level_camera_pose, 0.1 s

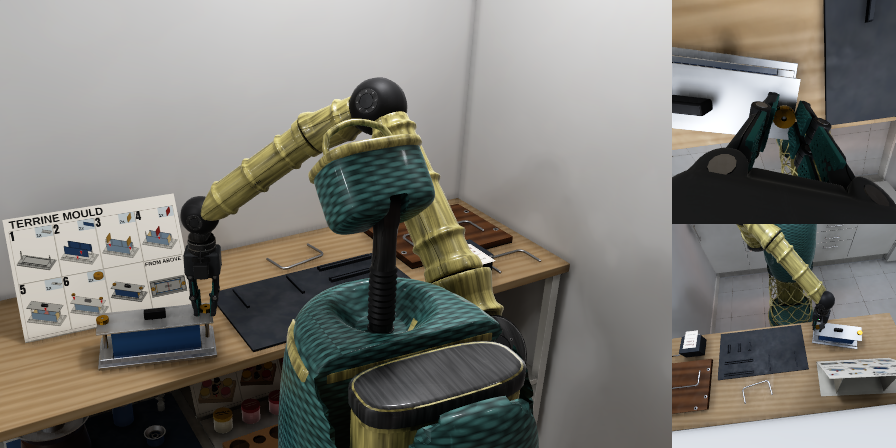R -295 961 1571, -1 100 -1, 100 1 5, 25. Base. Camera 1073, 1 43 90, 100 -1 0
R426740643499600499600501505025 B500500500

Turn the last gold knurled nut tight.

R426740643500600500591500459017
